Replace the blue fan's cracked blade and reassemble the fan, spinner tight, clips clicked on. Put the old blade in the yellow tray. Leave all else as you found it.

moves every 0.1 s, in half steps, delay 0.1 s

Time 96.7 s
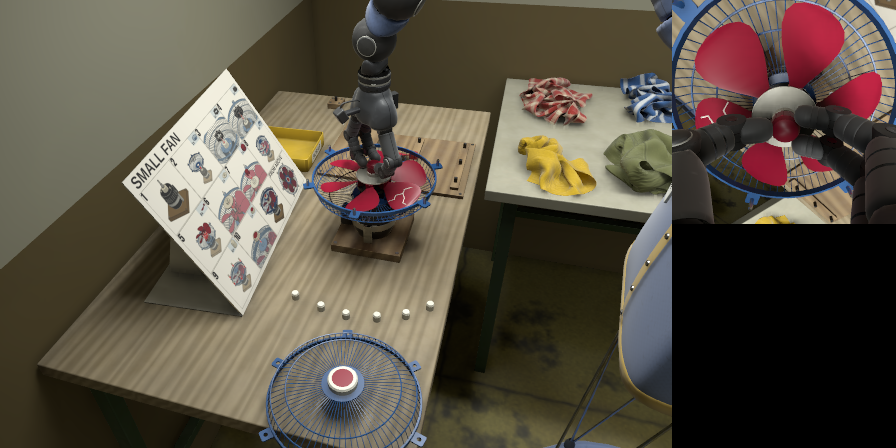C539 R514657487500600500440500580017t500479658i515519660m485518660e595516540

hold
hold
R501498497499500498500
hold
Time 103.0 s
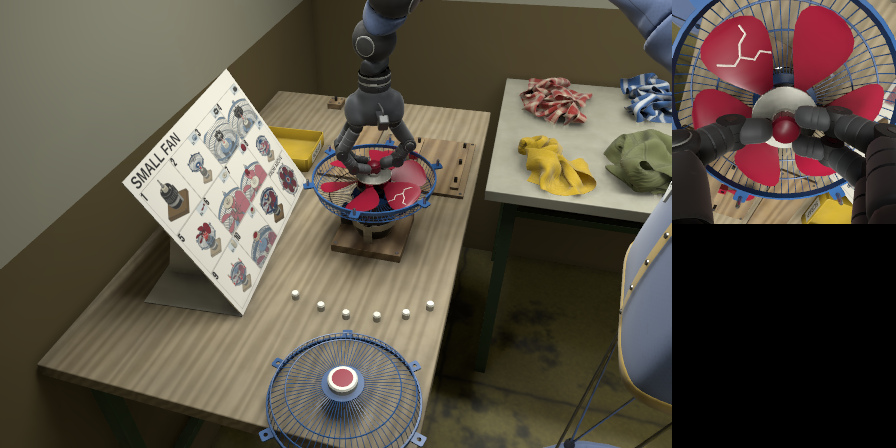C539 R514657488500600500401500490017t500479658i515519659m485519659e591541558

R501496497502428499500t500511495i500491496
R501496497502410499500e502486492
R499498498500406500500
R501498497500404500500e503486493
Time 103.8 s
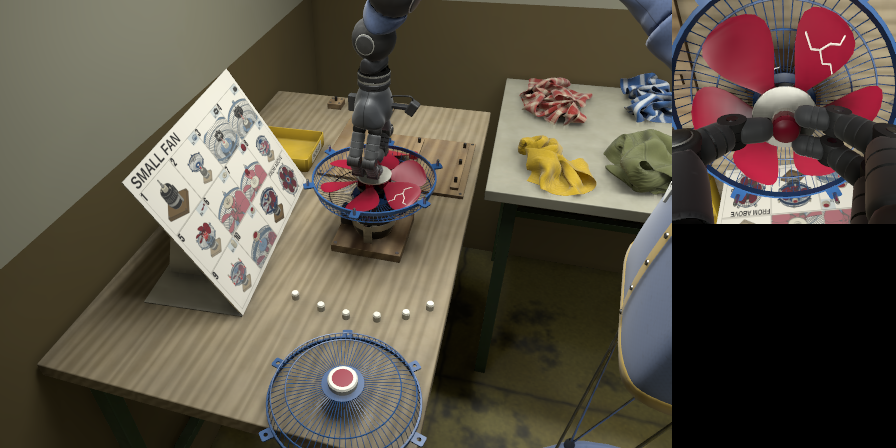C539 R514657488500600500478500402017t500479658i515519660m485519660e592534554

R501498497500404500500
R501498497501404502500e502484489
R501498497501402502500
R501496497503402501500e500482486
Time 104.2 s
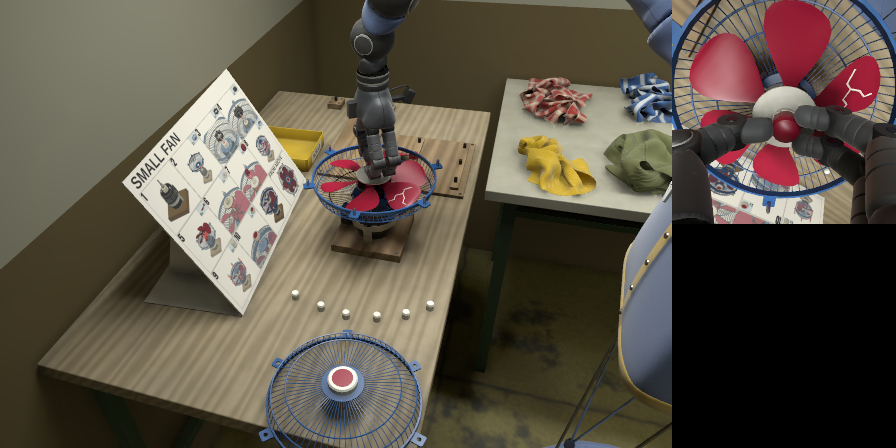C539 R514657488500600499548499412017t500479658i515519660m485519660e593530552

R501498497503404501500
R502498496500402500500t500509495e503482486
R502498496500404500500
R501496497501404502500e503482486
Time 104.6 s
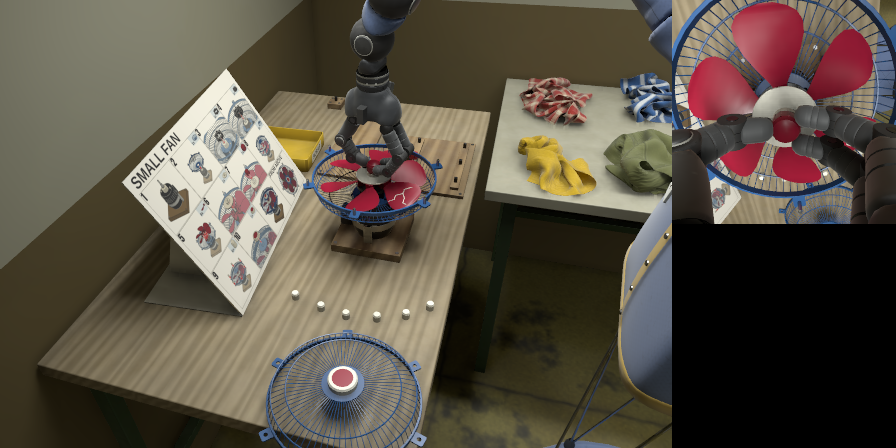C539 R514657488501600499594499466017t500479658i515519660m485519660e593526548

R502496499501404502500
R502496499501402502500e503482486
R502496499501404502500
R502496499500404500500e503482486
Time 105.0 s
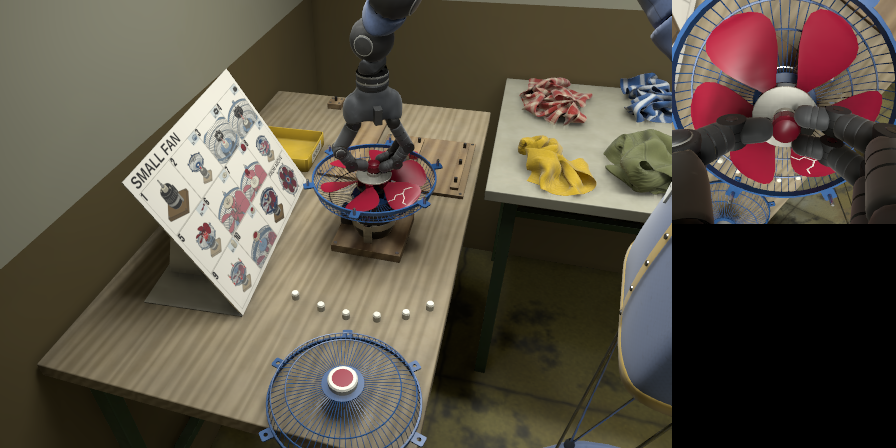C539 R514656487500600500593500536017t500479658i515519660m485519660e593522545

R502496499500402500500
R502496499498402501500e505480485
R502496499498402501500
R502496499501400502500
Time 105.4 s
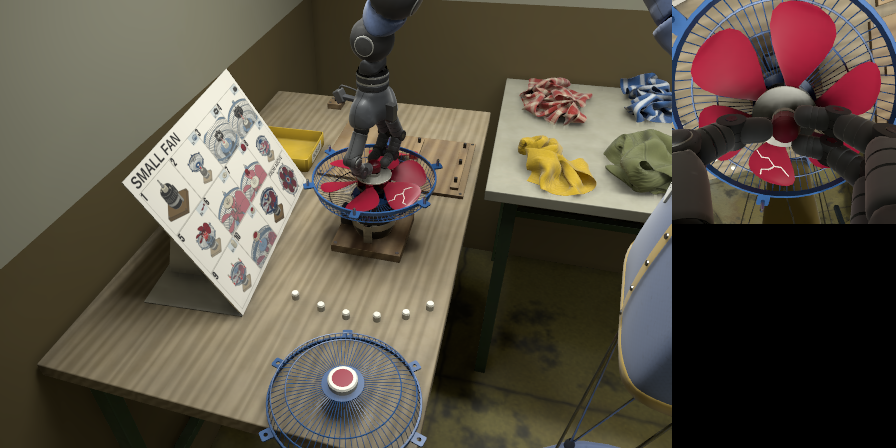C539 R514656487501600500547500588017t500479658i515518660m485518660e594517541

R502496499501400502500e505482482
R502496499500400500500i500492496m500493496
R502496499500400500500
R502496499498404501500e501518521
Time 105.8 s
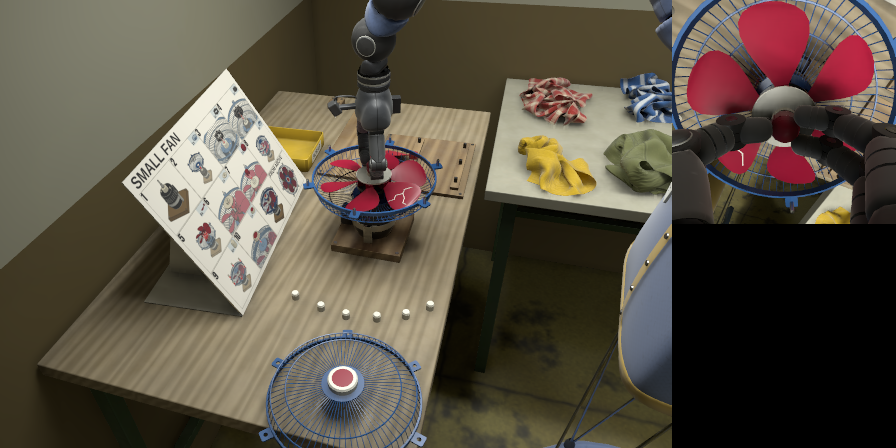C539 R514656487500600501475499597017t500478658i515518660m485518660e595512536

R502496499498414501500e498542544
R500496500499444498500
Re496514512
hold
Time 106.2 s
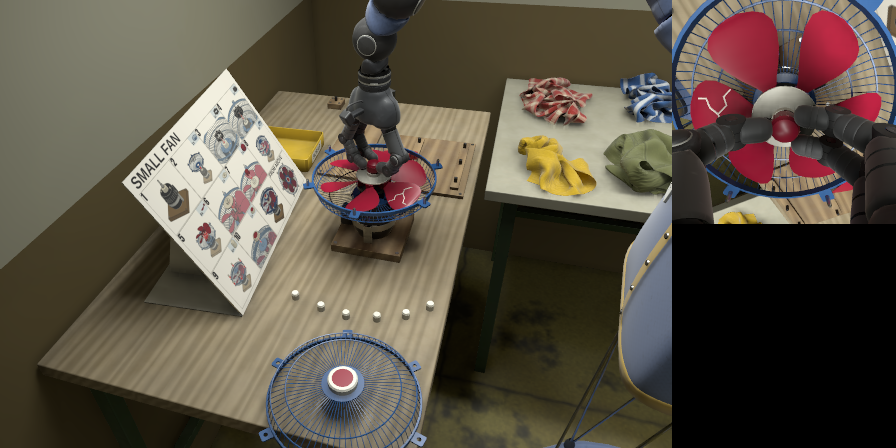C539 R514656487500600500430500572017t500478658i515518660m485518660e594517541

R502496499500500500500
hold
hold
R502496499500502500500t500508497i500494497m500494497
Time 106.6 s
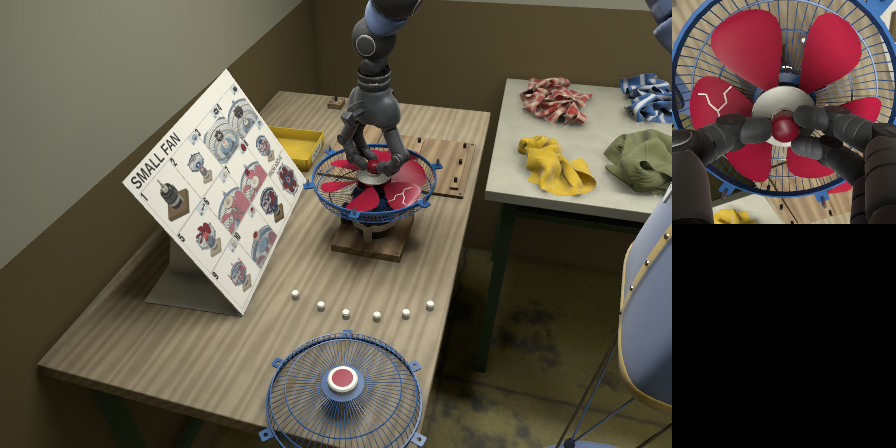C539 R514656487500600500430500571018t500477659i515519660m485518660e595518542

Rt500503499i500498499m500498499
Rt500499500i500501500m500501500
Rt500498500i500502500m500502500
R499498498t500497500i500504500m500504500
R501498497t500496500i500505500m500505500
Rt500495500i500506500m500506500
hold
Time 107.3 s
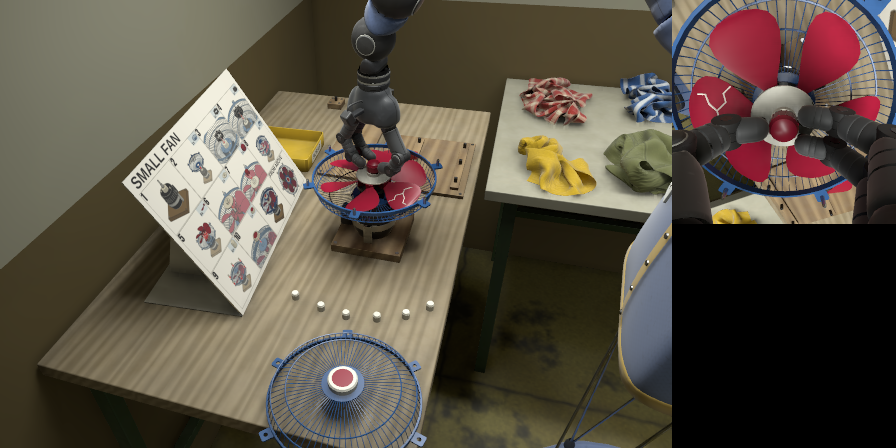C539 R514656488500600500430500572028t500473659i515523660m485523660e595518542

Rt500499500
Rt500501500
R501498497500504500500
R501498497500532500500
R501498497500566500500e493534530
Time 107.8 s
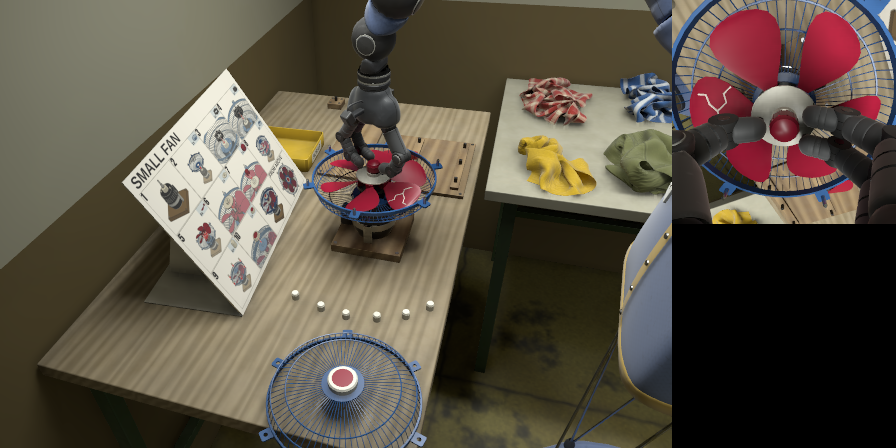C539 R514656488500600500433500574031t500472659i515526660m485526660e595518542

R501498497500584500500e490554544
R501498497500588500500
R501498497500592500500
R500496496502594499500
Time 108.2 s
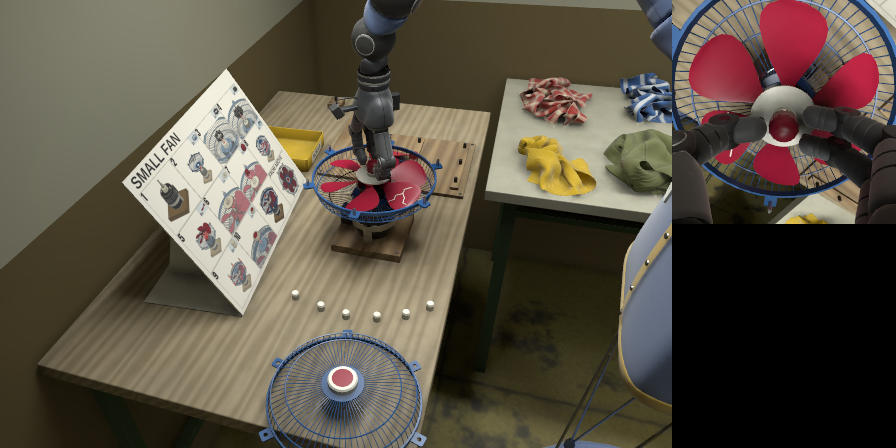C539 R514656488500600500488500599031t500472659i515526660m485526660e593527550

R500498496502594499500e493520512
R500498496500596500500
R501498497500596500500e498522516
R502498499500598500500
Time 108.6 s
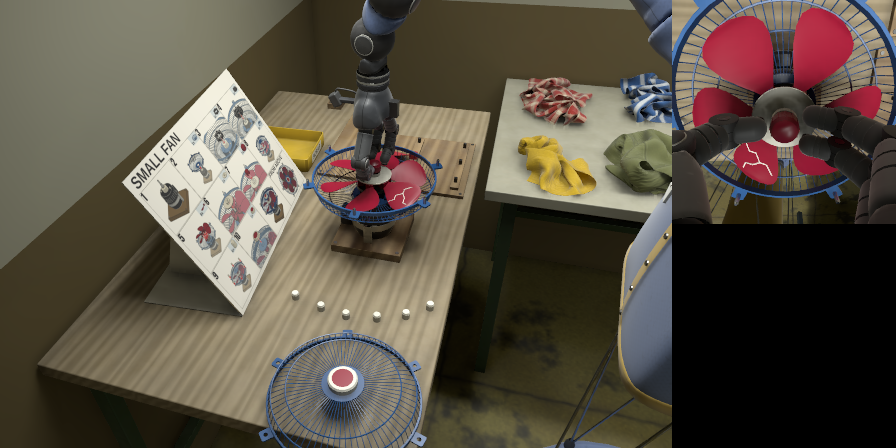C539 R514656487500600500556500583031t500472659i515526660m485526660e593531552

R501498497500598500500e494522513
R501498497500596500500
R501498497502596499500e496518512
R501498497502596499500
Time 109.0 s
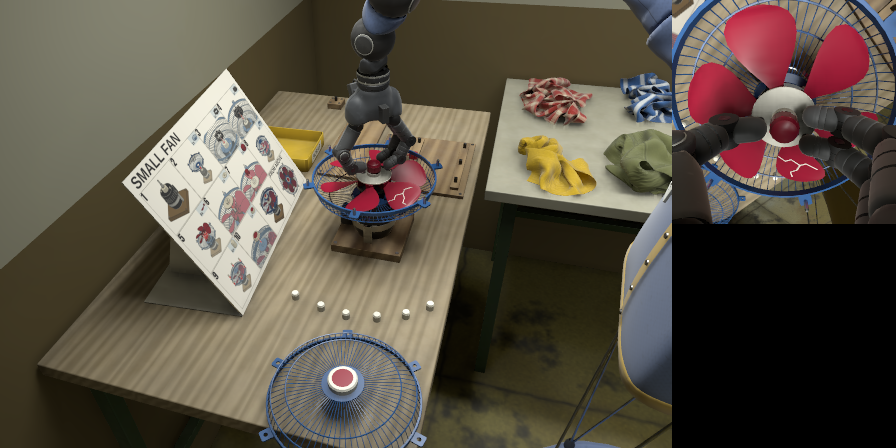C539 R514656488500600499597500526031t500472659i515526660m485526660e592535555

R501498497500596500500e499504503
R502498499500592500500
R503496498500590500500e499510506
R502498499500592500500
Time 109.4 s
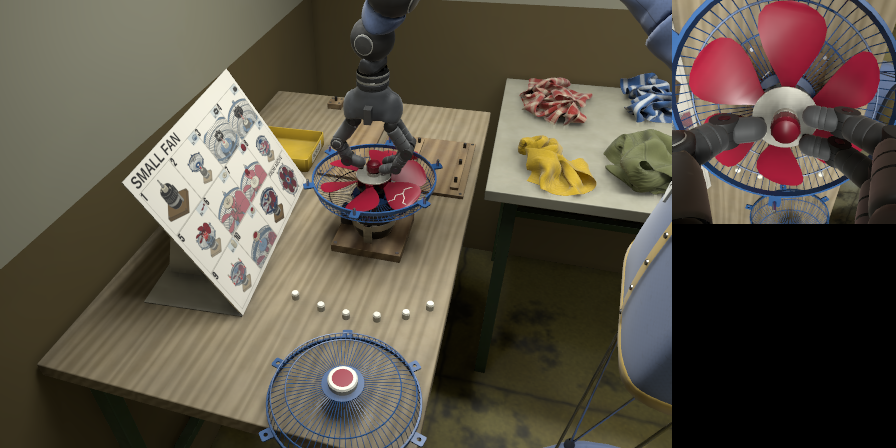C539 R514656488500600500591500458031t500472659i515526660m485526660e592536555

R501498497500594500500
R501498497500596500500e497520509
R502496496502598499500
R502498496502596499500e497516509
